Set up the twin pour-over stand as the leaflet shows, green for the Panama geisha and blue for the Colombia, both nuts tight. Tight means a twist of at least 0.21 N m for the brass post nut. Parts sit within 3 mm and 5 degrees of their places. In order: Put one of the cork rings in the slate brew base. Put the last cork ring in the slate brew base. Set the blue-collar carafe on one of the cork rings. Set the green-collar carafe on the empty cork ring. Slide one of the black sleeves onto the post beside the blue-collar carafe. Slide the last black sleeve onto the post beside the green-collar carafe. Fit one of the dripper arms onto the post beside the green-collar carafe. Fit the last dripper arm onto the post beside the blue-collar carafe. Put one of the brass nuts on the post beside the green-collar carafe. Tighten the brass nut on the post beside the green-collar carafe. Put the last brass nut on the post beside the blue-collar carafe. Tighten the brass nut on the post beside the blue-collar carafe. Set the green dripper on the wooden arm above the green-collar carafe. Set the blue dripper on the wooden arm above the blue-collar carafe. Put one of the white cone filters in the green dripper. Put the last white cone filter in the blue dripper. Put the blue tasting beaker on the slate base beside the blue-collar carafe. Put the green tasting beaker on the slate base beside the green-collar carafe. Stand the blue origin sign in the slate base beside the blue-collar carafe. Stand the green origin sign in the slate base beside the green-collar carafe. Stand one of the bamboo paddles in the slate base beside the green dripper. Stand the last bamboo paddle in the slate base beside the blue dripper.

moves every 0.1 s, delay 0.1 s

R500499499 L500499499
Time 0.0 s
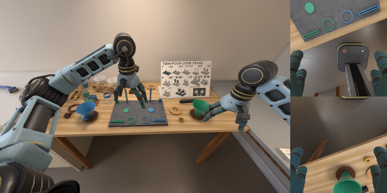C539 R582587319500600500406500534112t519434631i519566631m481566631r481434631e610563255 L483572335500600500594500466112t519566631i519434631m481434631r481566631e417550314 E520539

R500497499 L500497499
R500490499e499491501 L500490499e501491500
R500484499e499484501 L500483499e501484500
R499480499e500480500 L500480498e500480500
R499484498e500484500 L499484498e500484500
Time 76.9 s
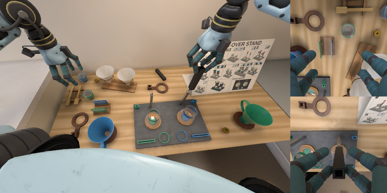C558 R551565327500600500599500511030t519477631i519523631m481518632r481483632e603523272 L423577327501600500489500599074t518545631i519455631m481455631r481545631e378545269 E512557

hold
hold
R502498497503500500500
R502497495505500501500
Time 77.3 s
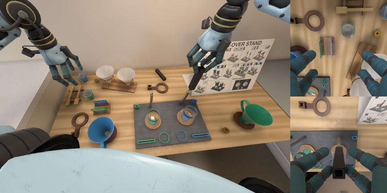C558 R551565327500600500599500511030t519477631i519523631m481518632r481483632e603523272 L423577327501600500489500599074t518545631i519455631m481455631r481545631e378545269 E512557

R502496494507500501500
R501496494508500502500
hold
hold
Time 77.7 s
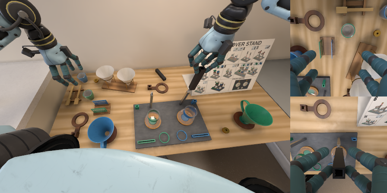C558 R552564326499600506599500511030t519477631i519523631m481518632r481483632e605523269 L423577327501600500489500599074t518545631i519455631m481455631r481545631e378545269 E512557

hold
hold
R501500498
hold
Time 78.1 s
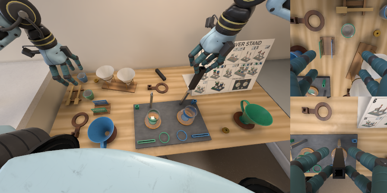C558 R551564326498600509599501511030t519477631i519523631m481518632r481483632e607523268 L423577327501600500489500599074t518545631i519455631m481455631r481545631e378545269 E512557

hold
R500499498502500500500
R500499498503501500500
R500500498504501500500
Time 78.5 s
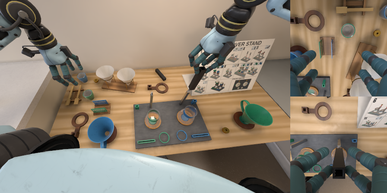C558 R552564326498600509599501511030t519477631i519523631m481518632r481483632e607523268 L423577327501600500489500599074t518545631i519455631m481455631r481545631e378545269 E512557

R500502498
R500506498501500500500
R500509499
R501512499
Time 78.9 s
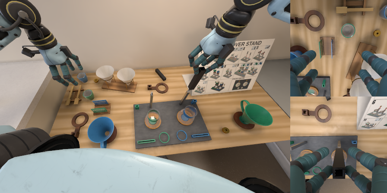C558 R551564325498599512599500510030t519477631i519523631m481518632r481483632e608523267 L423577327501600500489500599074t518545631i519455631m481455631r481545631e378545269 E512557

R501514499
R501519498
R501525498
R501533498
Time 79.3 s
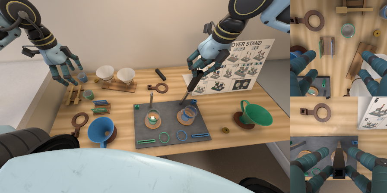C558 R551569325499599512599500510030t519477631i519523631m481518632r481483632e608525268 L423577327501600500489500599074t518545631i519455631m481455631r481545631e378545269 E512557

R501540499e504512501
R500547499
R500552499
R500553498
